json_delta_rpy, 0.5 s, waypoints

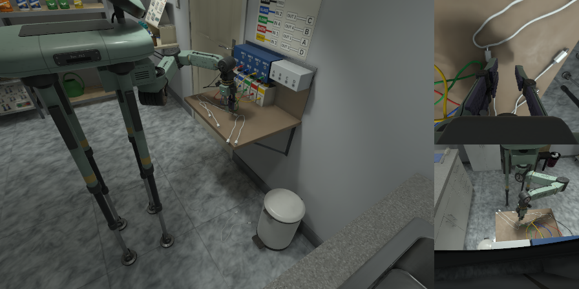R 622 -55 870, 11 -3 -99, -95 -30 -9, 30. Base. Camera -9 -960 1495, 41 66 -63, 86 -51 2

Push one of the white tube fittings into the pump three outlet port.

{"arm": {"position": {"x": 28.7, "y": -17.0, "z": -8.3}, "rotation": {"roll": 0.0, "pitch": 0.1, "yaw": 0.1}, "grip": 0.20}}
